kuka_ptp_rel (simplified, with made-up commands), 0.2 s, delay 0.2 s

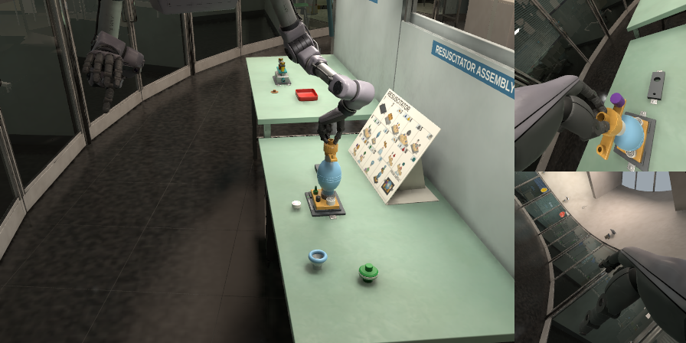R joints -20 14 135 -23 -35 16, 450 -343 611, 69 -31 -65, 71 12 69, 96, tips 15 -12 123, 26 105 124, 5 106 125, -16 106 122, -40 102 103. L joints -13 27 94 46 -112 -148, 202 408 267, 0 0 -100, 88 48 0, 13, tips 15 -31 124, 22 -60 125, 5 -60 125, -12 -43 56, -28 -41 51. Torso joints 783. Base. Camera 1490 -433 916, -82 35 -45, 40 91 -2

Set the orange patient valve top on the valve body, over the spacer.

L: PTP_REL {A1 -0.09, A2 0.22, A3 0.00, A4 0.47, A5 0.24, A6 0.41}
L: GRIP(15.9)
L: SET_middle({middle_x 0.0, middle_y -0.9, middle_z 0.1})
